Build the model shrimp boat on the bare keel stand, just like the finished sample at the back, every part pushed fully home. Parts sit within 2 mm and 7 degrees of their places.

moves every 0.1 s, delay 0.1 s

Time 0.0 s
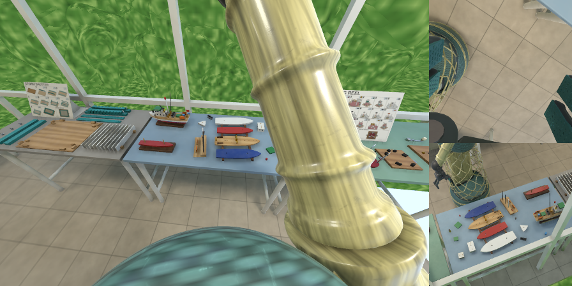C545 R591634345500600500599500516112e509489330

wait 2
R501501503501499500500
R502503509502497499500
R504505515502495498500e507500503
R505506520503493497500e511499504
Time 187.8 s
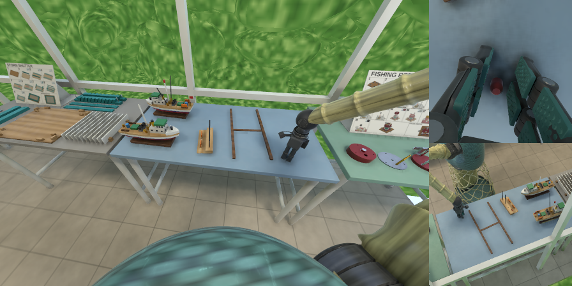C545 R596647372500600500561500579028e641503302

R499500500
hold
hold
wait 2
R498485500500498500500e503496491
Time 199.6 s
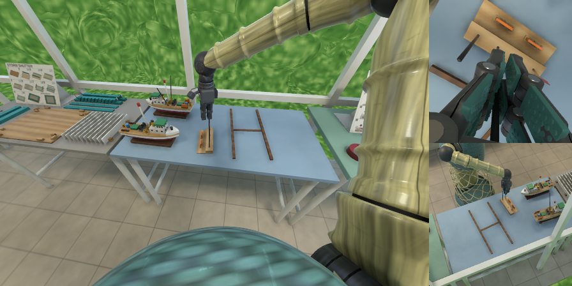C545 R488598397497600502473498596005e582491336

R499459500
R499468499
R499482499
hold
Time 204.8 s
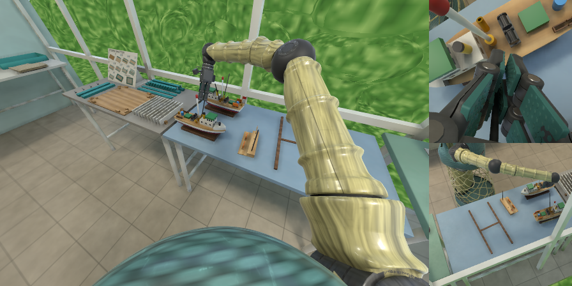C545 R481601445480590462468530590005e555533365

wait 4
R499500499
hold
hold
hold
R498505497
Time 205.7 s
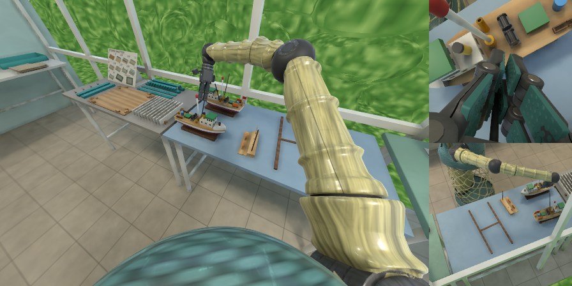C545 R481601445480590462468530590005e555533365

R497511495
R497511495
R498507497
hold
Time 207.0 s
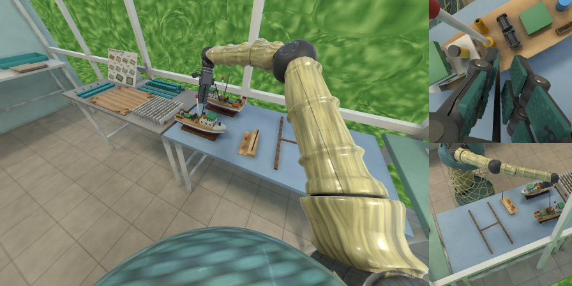C545 R480603444480590462468530590015e556533365

R510455518
R511456515500501499500
R519466499501504497500
R529478481502507495505
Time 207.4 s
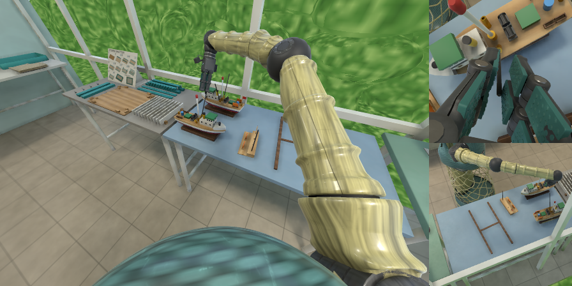C545 R485585450480591463470530591015e554528363

R537489467503510494500
R535497461504511494500e560461473
R533503460504512493500e556466470
R533504460504514493500e548467468
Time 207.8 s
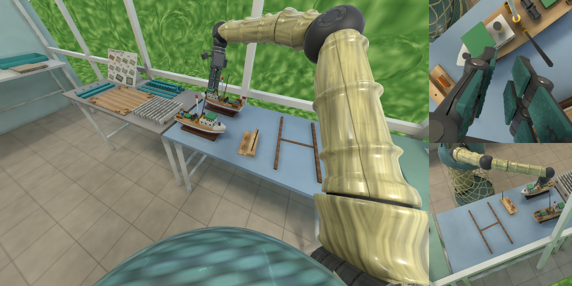C545 R498581438483594470485528595020e573515355

R535505459504515493500e544469467
R535505458504515493500e540471465
R533506459504515493500e536473464
R533507459504515493500e533476463
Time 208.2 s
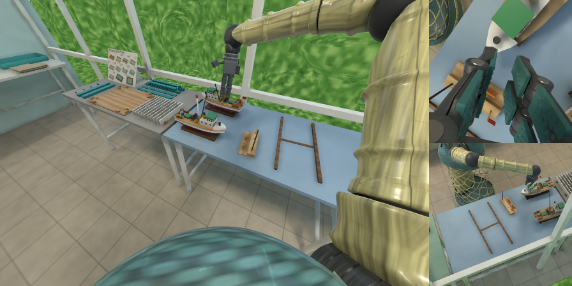C545 R515584418488598481512520597020e597498336

R533508459505515494500
R533508459505515495500
R533508460505514495500
R532510461505513495500e524483462
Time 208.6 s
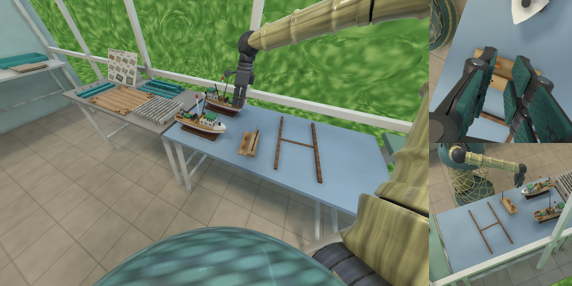C545 R530588399493599492536510593020e610488318

R531514461504513496500e523487464
R530518463504512497500e518489467
R522522473503510497500e509492479
R512522484502507497500e501496493
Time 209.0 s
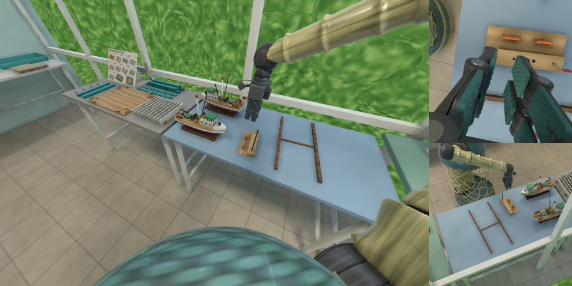C545 R543595383497600500553502585020e618483304

R504515494501503498500e498498500
Re498499501
hold
hold
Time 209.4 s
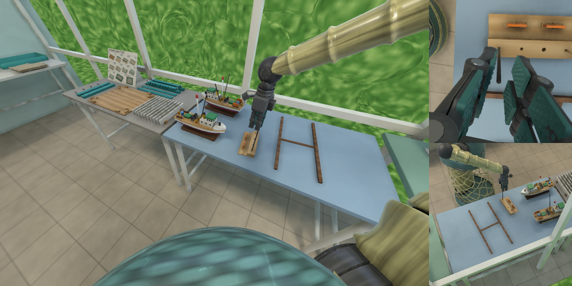C545 R546601380499600502557499582020e618483304

hold
hold
hold
R499500501
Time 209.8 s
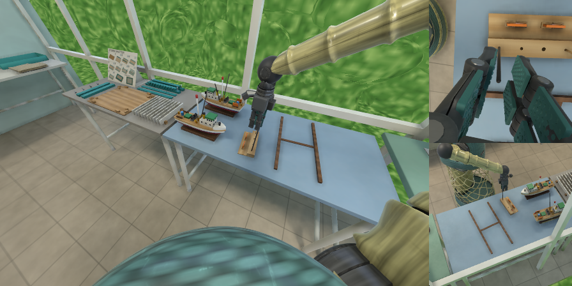C545 R546600380499600502557499582020e618483304

hold
R500500500
hold
hold
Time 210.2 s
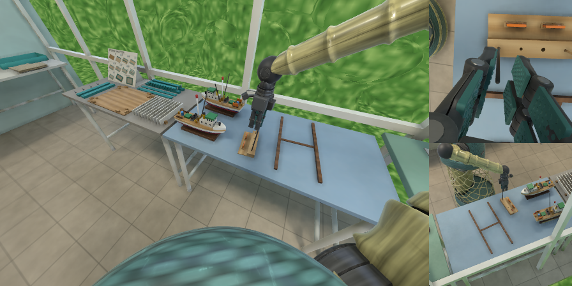C545 R546600380499600502557499582020e618483304

R501508500500501501500
R503517500
R502526500
R500532500
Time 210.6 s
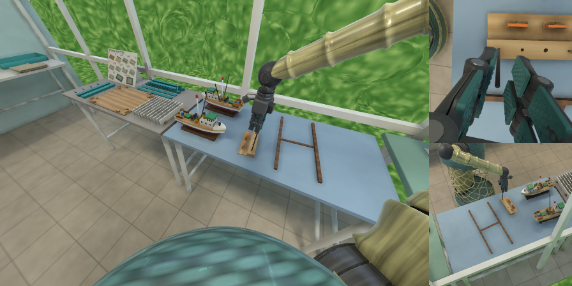C545 R546607381498600501557500582020e617485307

R499534500e495510518
R499532500e496511518
R499526499
R499519499
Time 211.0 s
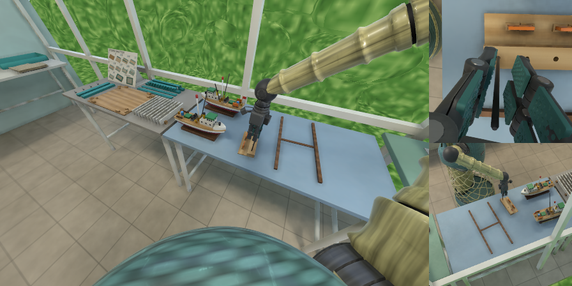C545 R546620381498600501557500582020e615488313

R499509500
R500502500
hold
R500499500500500500480
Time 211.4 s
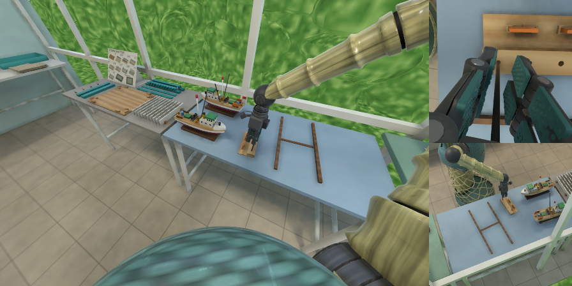C545 R546624381498600501557500582020e614489316

hold
hold
hold
hold
hold
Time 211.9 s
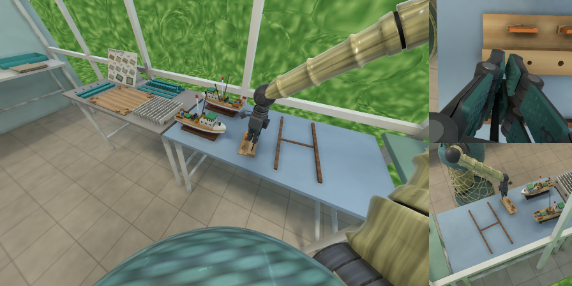C545 R546624381498600501557500582005e614489316

R500485499
R498470498
R486467494502500499500e496485485
R472472491503500498500
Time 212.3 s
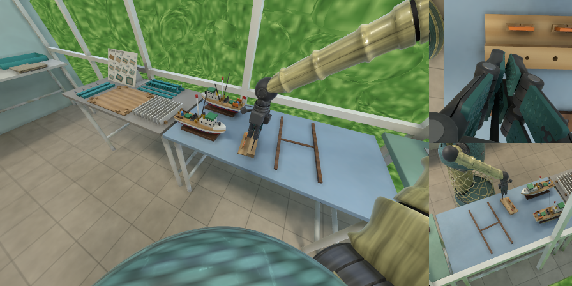C545 R545616380498600502558499582005e615487312

R459479493504501497500
R453484496504502497500
R452486499504502498500e454481505
R452486502505502498500e455484505
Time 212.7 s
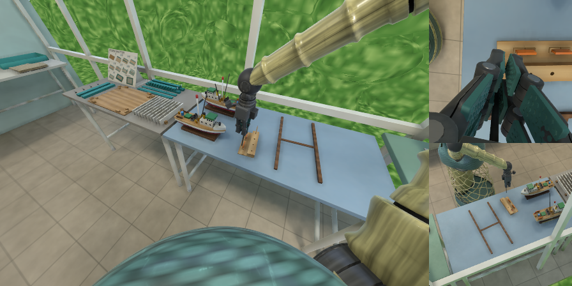C545 R525606378504600509559491580005e595475311

R453487505505502498500e451485504
R452487508506502497500e449487503
R452487511506502497500e448489502
R453488513506502498500e448491501
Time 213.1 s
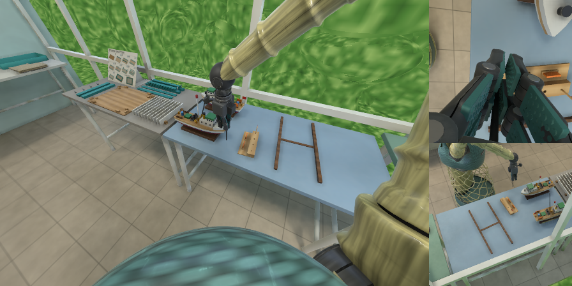C545 R504600381509598517561481577005e572469313

R454488515506503498500e450495501
R455489517506503497500e451498501
R455490520507502497500e452500502
R457491522507502498500
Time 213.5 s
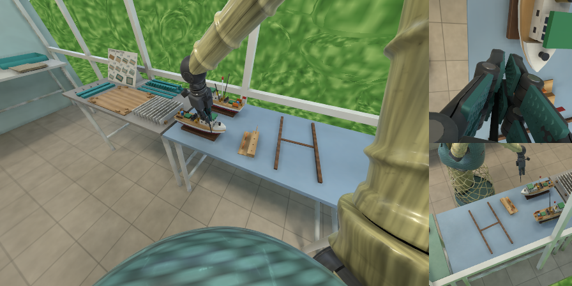C545 R486596388514596524563473573005e555467313

R458492525506502498500
R461494529506502498500
R465500534506501498500
R471505536505501498500e466519516
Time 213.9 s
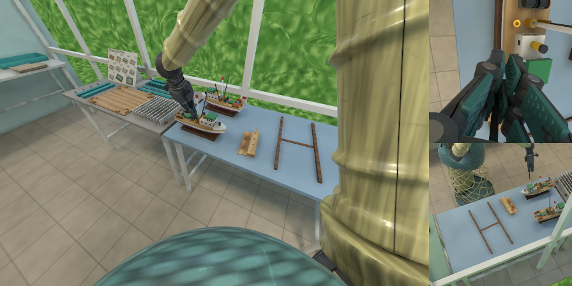C545 R468593400518593532564464568005e535470316

R484512531504501499500e476518516
R495516523504501499500e484513512
R500510511e491507506
Re498501500
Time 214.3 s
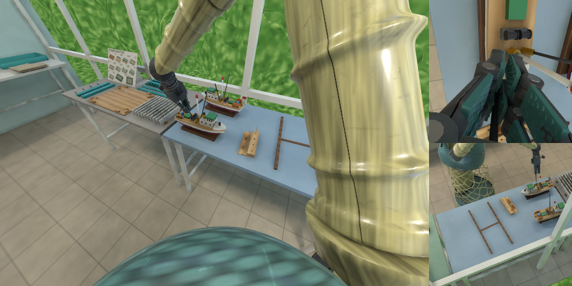C545 R461599412521591536564459565005e522478323

hold
R502500500
hold
hold
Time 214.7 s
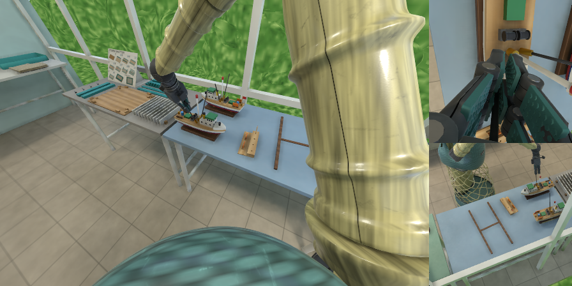C545 R462599412521591537564459565005e522478323

hold
R501500499
hold
hold
hold
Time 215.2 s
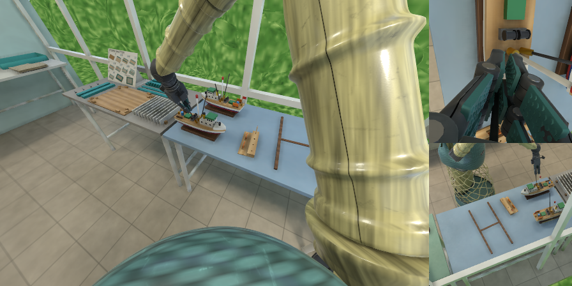C545 R462599412521591537564459565005e522478323

R501502501
R501505501499500499500
R501507502
R501507503
hold
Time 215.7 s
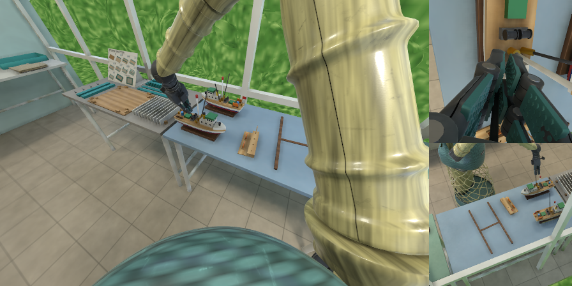C545 R463601413522591536564459565005e522480325

hold
hold
hold
hold
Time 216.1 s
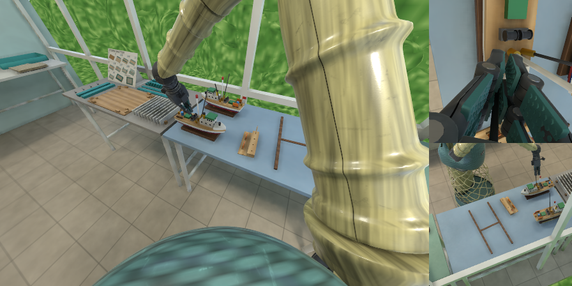C545 R463602413522591536564459565005e522480325

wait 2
R501506502
R502511504
R502511504
R502507503
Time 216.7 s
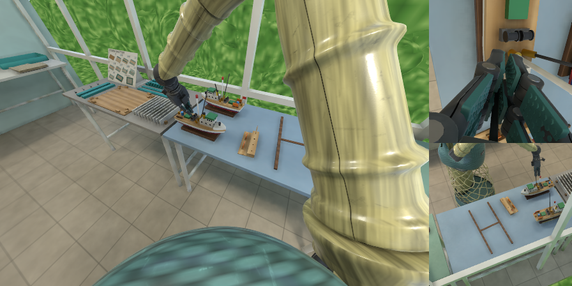C545 R463604414522591536564459565005e521481326

R501503501
hold
hold
R500500500
R500499500500500500510
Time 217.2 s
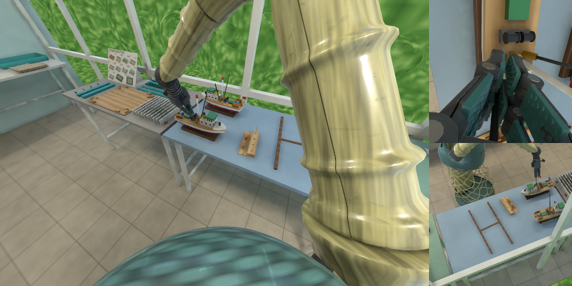C545 R464606415522591536564459565005e521482327

R500499500500500500509
hold
hold
R499497498
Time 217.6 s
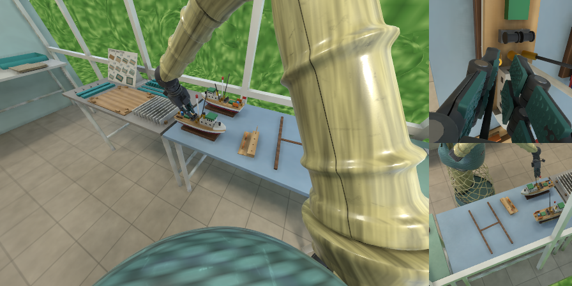C545 R464605415522591536564459565015e521482326

R495480492
R491462485
R489454481e509480479
R492455481500501500500e512482481
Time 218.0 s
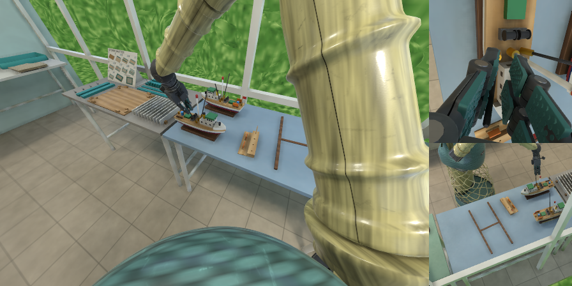C545 R462597411521591536564459565015e522477322

R504461485499504502500
R520467488498508505503
R536482493498511506500
R548499500498512506500e538492497
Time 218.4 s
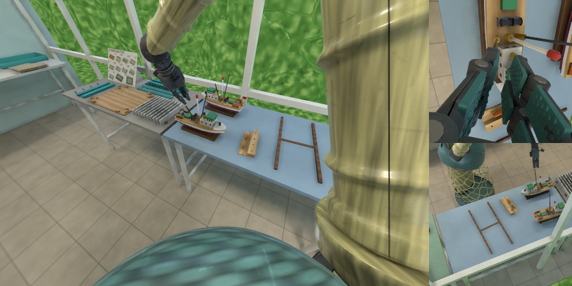C545 R464579404520592534569462561016e530469313

R551510504497513507500e540497503
R550512506497513507500e537499503
R550513505498514507500e535501504
R550515504497515506500e534502504
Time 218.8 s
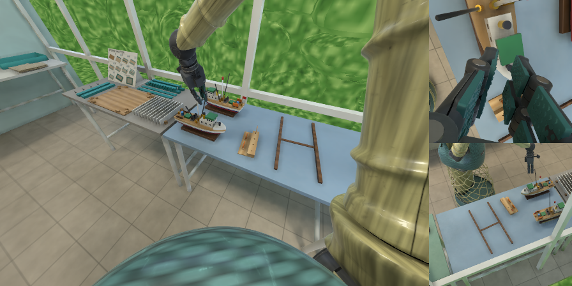C545 R487582405516595527585473546018e550467313

R549517505497515506500e532504505
R548519506497515506500e532506506
R547519506497516506500e531508507
R547521505496516506500
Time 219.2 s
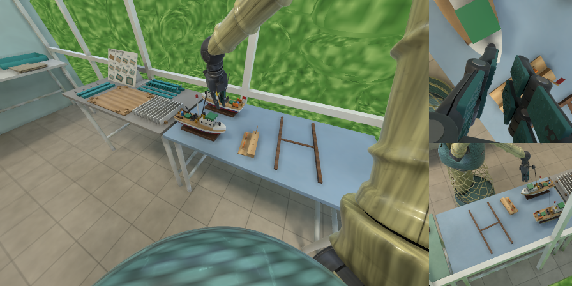C545 R507589407512597520594482528018e562469315

R546523505496516505500
R545525506496516505500
R542528505496515505500
R540532504496515504500e523516513
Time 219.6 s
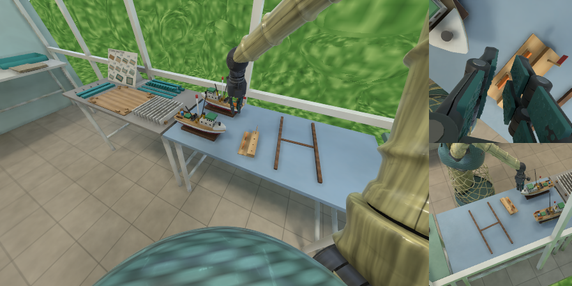C545 R530601410506599511600493502018e577475320

R535536504496515503500e519518516
R529541503496514503500e513520519
R520546502497513503500e506521522
R513548501497512502500e502523524
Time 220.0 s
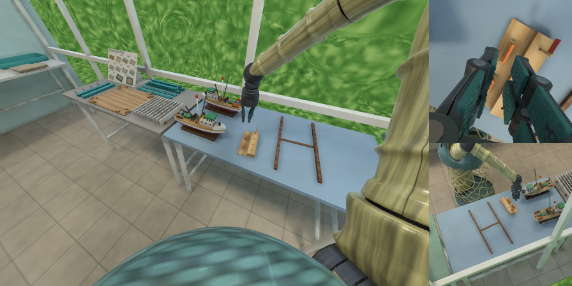C545 R543615411503600504598498482018e583481326

R507543500497510502500
R502535500498507501500
R500519499499504500500
R499505499
